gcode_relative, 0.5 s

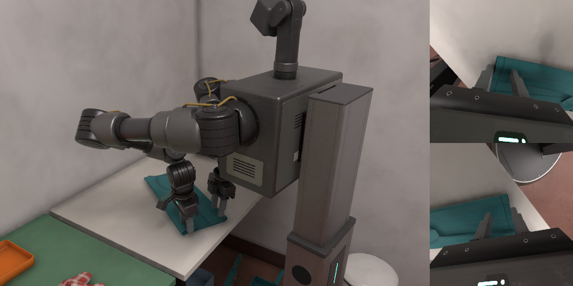R 242 50 50, 10 8 -99, -93 35 -7, 40. L 279 165 28, 3 -12 -99, 94 -35 7, 40. Base. Camera -437 852 764, 60 -69 -40, -75 -66 1

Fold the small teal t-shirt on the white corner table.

T1 G91 G1 X-3.2 Y1.2 Z-27.6
T2 G91 G1 X-0.2 Y0.3 Z-8.4
